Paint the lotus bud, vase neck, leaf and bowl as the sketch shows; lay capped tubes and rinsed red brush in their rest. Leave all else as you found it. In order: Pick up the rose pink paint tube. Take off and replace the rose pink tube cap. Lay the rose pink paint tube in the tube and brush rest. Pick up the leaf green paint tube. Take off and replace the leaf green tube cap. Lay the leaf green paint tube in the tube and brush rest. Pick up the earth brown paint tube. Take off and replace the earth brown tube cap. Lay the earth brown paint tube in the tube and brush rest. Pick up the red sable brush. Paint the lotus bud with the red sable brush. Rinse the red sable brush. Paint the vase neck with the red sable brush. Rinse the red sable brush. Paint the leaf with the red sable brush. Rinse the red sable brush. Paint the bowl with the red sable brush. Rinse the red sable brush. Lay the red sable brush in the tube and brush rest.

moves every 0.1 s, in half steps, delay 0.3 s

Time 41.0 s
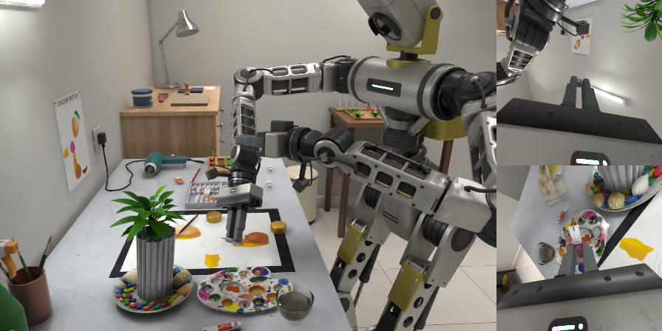C521 R490617453485574435437544564014e500543557 L496562454420510560440483422011e602573387

R471384541469574466500e515486563
R475380526460572469500e514486546
R482382509455564473500
R497398487454550480500
R509418474459538489500
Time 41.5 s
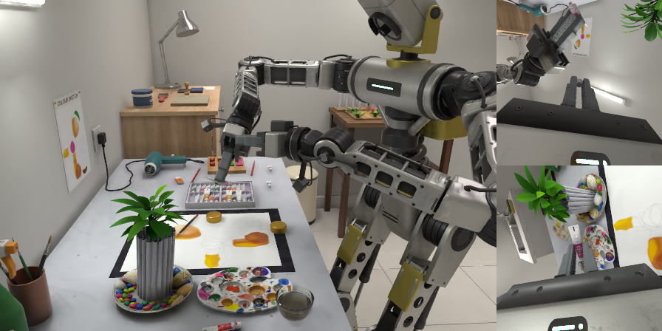C521 R481586468465567435510572569014e504539576 L497562454420510560440483422011e602574387

R519452471475520495500
R521482476490506499500
R513496488
hold
hold
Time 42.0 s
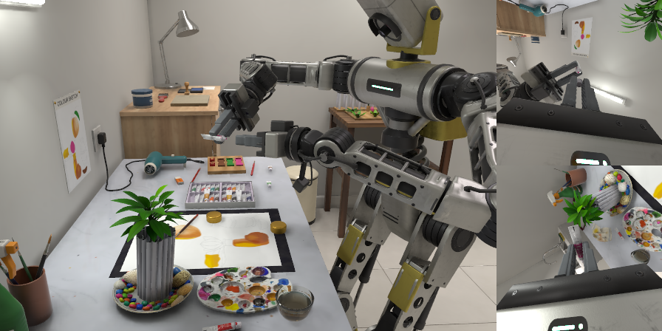C521 R483564464449551430539586534014e503540573 L497562454420510560440483422011e602574387

R500502500
hold
hold
R508500494502500501500
R516500487502498501500
R519498484
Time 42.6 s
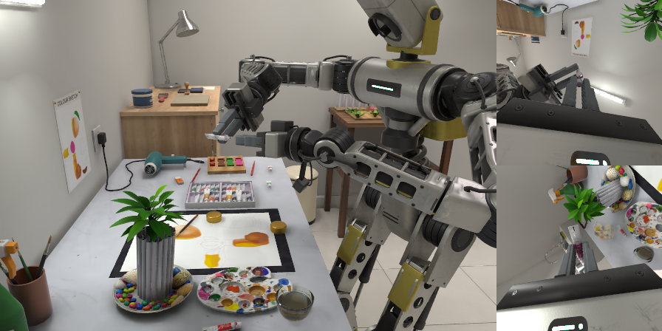C521 R484564463449550430539586533014e503540572 L496562454420510560440483422011e602574387

R516498487
R509498492
hold
R500500500
hold
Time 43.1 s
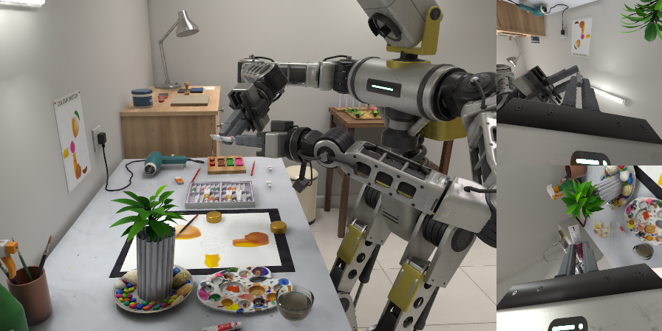C521 R488564459449550430538586534014e502540569 L497562454420510560440483422011e602574387

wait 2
R504500498
R507500495
R508498494
R505498497
hold
R501500498
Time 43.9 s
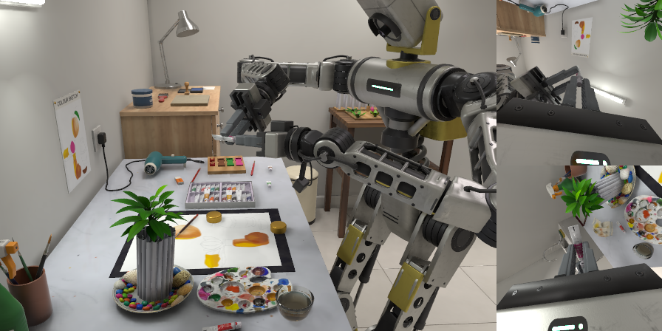C521 R489564459449550430538586534014e502540567 L497562454420510560440483422011e602574387

hold
hold
hold
R504500498
R505500497 L500500500493500505500
R503500497505500497500 L500500500464504527500e499482492
